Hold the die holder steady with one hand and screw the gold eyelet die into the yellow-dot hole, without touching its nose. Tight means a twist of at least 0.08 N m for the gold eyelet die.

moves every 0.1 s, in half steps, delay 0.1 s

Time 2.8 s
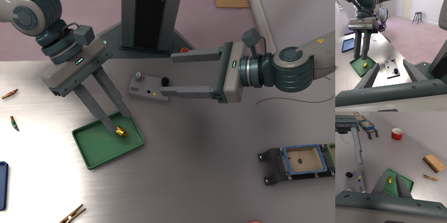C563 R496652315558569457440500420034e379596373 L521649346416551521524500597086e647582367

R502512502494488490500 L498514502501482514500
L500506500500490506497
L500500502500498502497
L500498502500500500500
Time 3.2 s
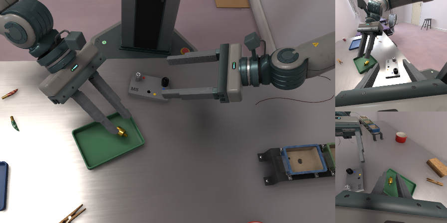C563 R497654315564564459446500416034e376601376 L521651346411544513514500599083e652591372

L500498502
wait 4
R500496504
L500496504
hold
hold
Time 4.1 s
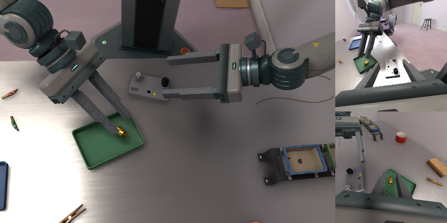C563 R497654315564564459446500416034e376601376 L521651346411544513514500599083e652591372

hold
L500500500
R500504500 L500508498
R500512498e506500494 L500518498
R500526498 L500536498
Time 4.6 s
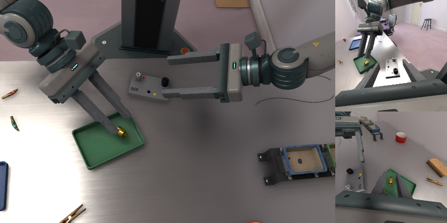C563 R497654315564564459446500416034e376601376 L521651346411544513514500599083e652591372

R500536498498498500500 L500552500e493534488
R500542500 L500556500
R500538502 L500552500
R500526502500498500500 L500538502
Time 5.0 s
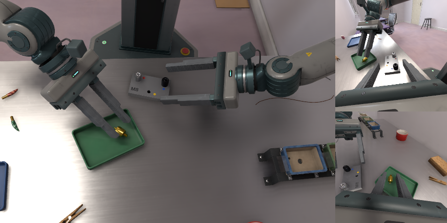C563 R497660315565564459446500416034e376603376 L521659346411544513514500599083e651596371

R500516504 L500524504
R500508502 L500510502
hold
hold
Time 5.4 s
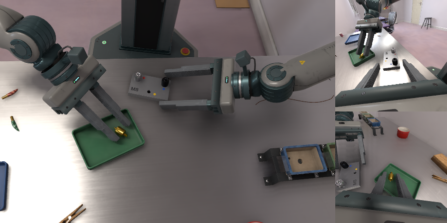C563 R497664315565564460447500415034e376605376 L521665346411544513514500599083e651600370

R500498502500500500466 L500500502500500500460
L500498502500500500460
L500498502500500500460
L500498500500500500490
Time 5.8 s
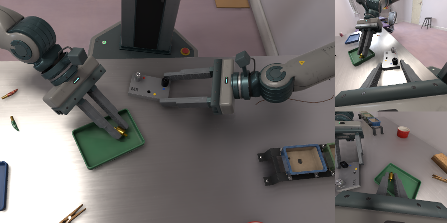C563 R497664315565564460447500415018e376606376 L521665346411544513514500599065e651600370

L500498500500500500490
L500498502500500500490
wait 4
R500494502
R500488502
R500480502502506504500
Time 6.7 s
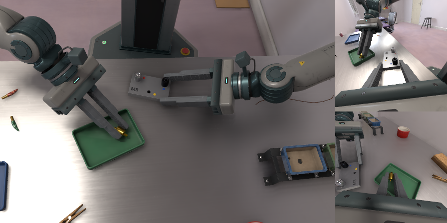C563 R497664315565564460447500415018e376605376 L521665346411544513514500599060e651600370

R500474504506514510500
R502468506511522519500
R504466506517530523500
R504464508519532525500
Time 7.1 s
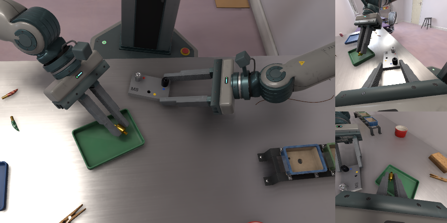C563 R497661315561567458443500418018e378603373 L521665346411544513514500599060e651600370

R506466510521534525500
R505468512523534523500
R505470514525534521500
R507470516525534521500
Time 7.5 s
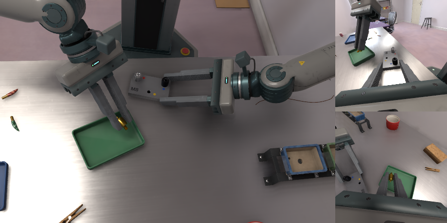C563 R498655316540581457426500432018e389593364 L521665346411544513514500599060e651600370

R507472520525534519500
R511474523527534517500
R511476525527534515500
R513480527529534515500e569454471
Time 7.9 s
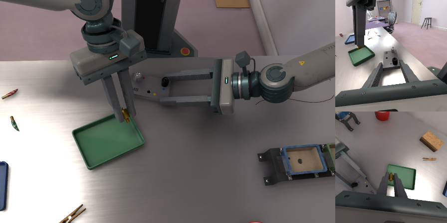C563 R499651319523590463415500447018e401584357 L521665346411544513514500599060e651600370

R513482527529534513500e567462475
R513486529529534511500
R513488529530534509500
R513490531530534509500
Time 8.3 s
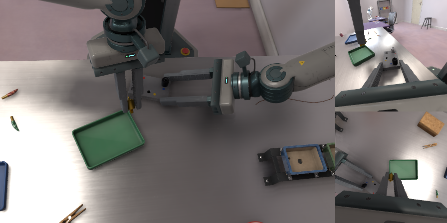C563 R502647323508597479405500468018e413577352 L521665346411544513514500599060e651600370

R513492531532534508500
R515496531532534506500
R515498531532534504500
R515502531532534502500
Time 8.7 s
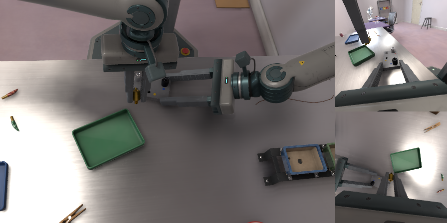C563 R504646329500600497401500489018e421576349 L521665346411544513514500599060e651600370

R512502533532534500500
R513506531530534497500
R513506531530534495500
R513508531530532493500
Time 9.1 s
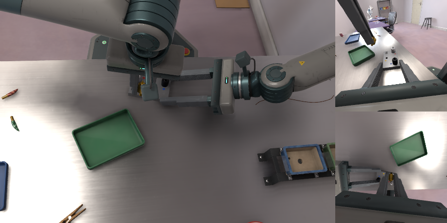C563 R507647333501599514400500507018e425579347 L521665346411544513514500599060e651600370

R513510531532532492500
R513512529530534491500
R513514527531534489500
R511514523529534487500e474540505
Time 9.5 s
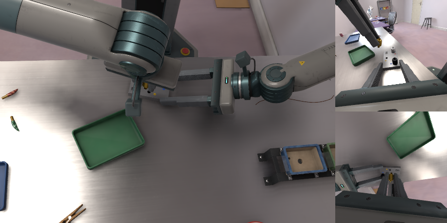C563 R510649339510594534405500530018e423585347 L521665346411544513514500599060e651600370

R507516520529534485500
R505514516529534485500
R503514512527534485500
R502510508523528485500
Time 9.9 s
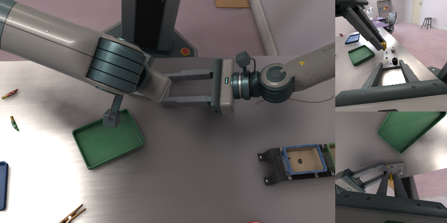C563 R511652342526585546413500549018e417592348 L521665346411544513514500599060e651600370

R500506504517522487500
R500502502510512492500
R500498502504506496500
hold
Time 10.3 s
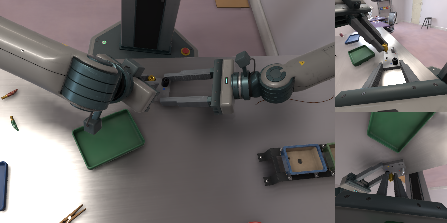C563 R512653343539577550420500561018e411599351 L521665346411544513514500599060e651600370

hold
hold
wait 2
R496506500
R496514500
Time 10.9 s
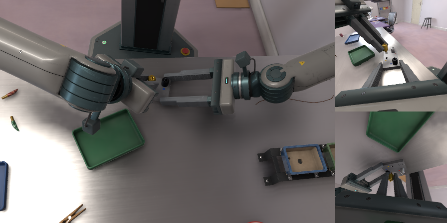C563 R512653343540577550421500562018e411599351 L521665346411544513514500599060e651600370

R496526498
R496530498 L498498500
R496528500
R498520502
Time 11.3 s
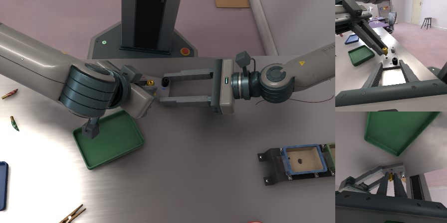C563 R511658342540577550421500562018e411602351 L521665346411544513514500599060e651600370

R498512502
R498508502
R498506502
R498506502
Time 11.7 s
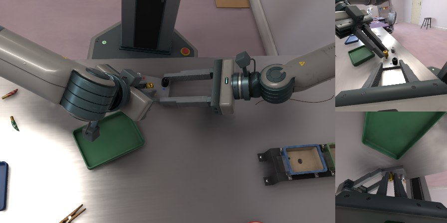C563 R511661342540577550421500562018e411604351 L521665346411544513515500599060e651600370

R498506502
R498504502
R498504502500500502500
hold
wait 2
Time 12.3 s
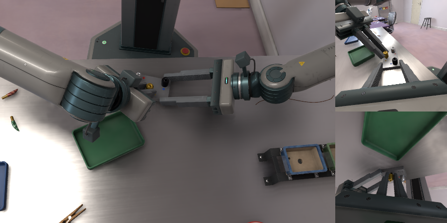C563 R511661342540577550421500562018e411604351 L521665346411544513515500599060e651601370

R498502502500500502512
hold
hold
hold
hold
